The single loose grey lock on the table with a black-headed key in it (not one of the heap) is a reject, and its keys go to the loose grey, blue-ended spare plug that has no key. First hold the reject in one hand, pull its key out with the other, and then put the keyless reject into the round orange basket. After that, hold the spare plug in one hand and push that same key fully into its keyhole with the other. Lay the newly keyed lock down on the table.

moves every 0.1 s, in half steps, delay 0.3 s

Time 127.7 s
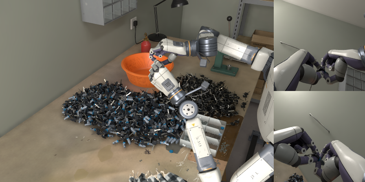C533 R517622497430570515428431489000t520535607i519556607m507545563r490543556l478542551e588625572 L520620490468490594558577528000t515461623i516447626m506455563r490457556l478458550e576702399

Lt501505500i500497499
Lt501515501i499487499m500500502r500501502l500501501
Lt501522501i499481498m500501507r500502506l501502505
Lt500525501i499484499m500500506r500501504l500502504
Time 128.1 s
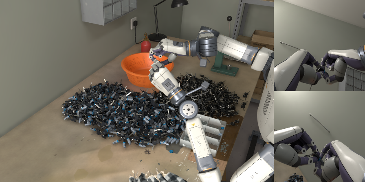C533 R517622497430570515428431489000t521535607i519556607m507545563r490543556l478542551e588625572 L520620490468490594558577528000t515461623i516443626m506455563r490457556l478458550e576702399

Rt502515491i503487492 Lt500523501i500494500m500500503r500503504l501501506
Lt500520501i500501501m500500505r500502504
Lt500515501l501501504
Lm500500505l500500502
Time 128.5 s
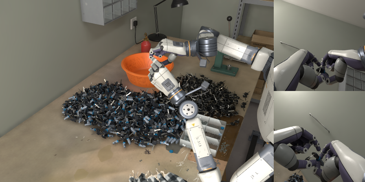C533 R517622497430570515428431489001t521535607i519556607m507545563r490543556l478542551e588625572 L520620490468490594558577528017t516473622i515426624m506456568r490459560l478460554e576702399

Rt501516492 Lt501502501i500501500m500500502r500500502l500500501
Lt501498501
Lt502494501r500499501
Lt502493501r500499501
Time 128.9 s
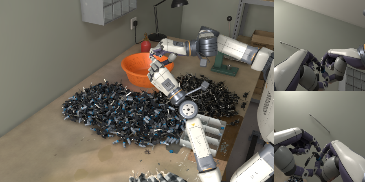C533 R517622497430570515428431489000t522535607i519556607m507545563r490543556l478542551e588625572 L520620490468490594558577528036t514492624i515427625m506456573r490461564l479461559e576702399

Rt500511495i502490495 Lt502491500
Rt499508496i501492496 Lt502490500
Rt500510495i502490495 Lt502489500
Rt500512493i502488493 Lt502490500
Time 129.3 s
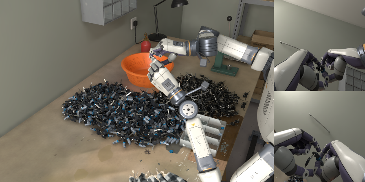C533 R517621497430570515428431489000t522536607i519556607m507545563r490543556l478542551e588625572 L520620490468490594558577528033t514490625i515427625m506456574r490460566l478461559e576702399

Rt500511494i502489494 Lt502491499
Ri500488493
Rt502513493i499486491
Rt502508496i500491495r500501500
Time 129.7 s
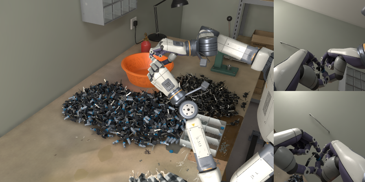C533 R517621497430570515428431489000t520535607i521557608m507545563r490543556l478542551e588625572 L520620490468490594558577528026t514483625i515427625m506456574r490460566l478461559e576702399

Rt503510495i499489493 L500498500
Rt503511494 Lt502499500
Rt503513493i502487493
Rt503515492i501486491 Lt503499500
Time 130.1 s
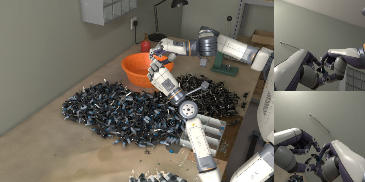C533 R517622497430570515428431489000t519535607i519557607m507545563r490543556l478542551e588625572 L520620490468490594558577528021t515478624i515428625m506456574r490460566l478461559e576702399

Rt503515491 Lt503500500
hold
Rt502515492i503486492
Lt503501500
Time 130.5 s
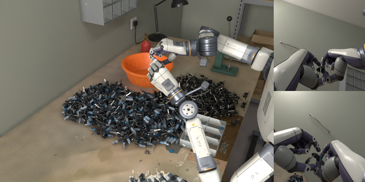C533 R517622497430570515428431489000t519535607i518557607m507545563r490543556l478542551e588625572 L520620490468490594558577528021t514478624i515428625m506456574r490460566l478461559e576702399

hold
hold
Lt504501500
hold
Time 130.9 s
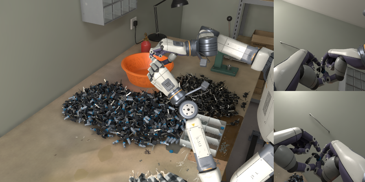C533 R517622497430570515428431489000t519536606i519557607m507545563r490543556l478542551e588625572 L520620490468490594558577528022t514479624i515428625m506456574r490460566l478461559e576702399

hold
hold
Lt503501500
hold
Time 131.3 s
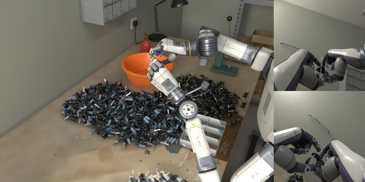C533 R517622497430570515428431489000t519536606i519557607m507545563r490543556l478542551e588625572 L520620490468490594558577528023t515480624i515428625m506456574r490460566l478461559e576702399

hold
Lt503501501
hold
hold
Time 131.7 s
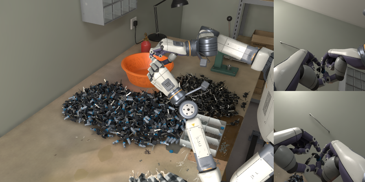C533 R517622497430570515428431489000t519536606i519557607m507545563r490543556l478542551e588625572 L520620490468490594558577528023t515480624i515428625m506456574r490460566l478461559e576702399

Lt503500500
hold
hold
Lt503499500
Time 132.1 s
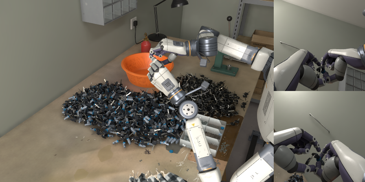C533 R517622497430570515428431489000t519536606i519557607m507545563r490543556l478542551e588625572 L520620490468490594558577528024t515481625i515428625m506456574r490460566l478461559e576702399

hold
hold
hold
hold
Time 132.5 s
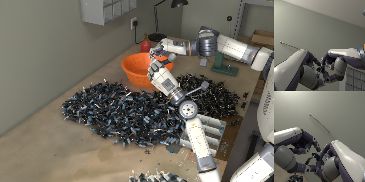C533 R517622497430570515428431489000t519536606i519557607m507545563r490543556l478542551e588625572 L520620490468490594558577528024t515481624i515428625m506456574r490460566l478461559e576702399

hold
Lt503499500
hold
Lt503498500
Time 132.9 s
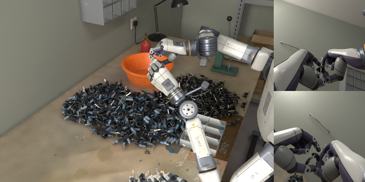C533 R517622497430570515428431489000t519536606i519557607m507545563r490543556l478542551e588625572 L520620490468490594558577528024t515481624i515428625m506456574r490460566l478461559e576702399

hold
hold
hold
hold
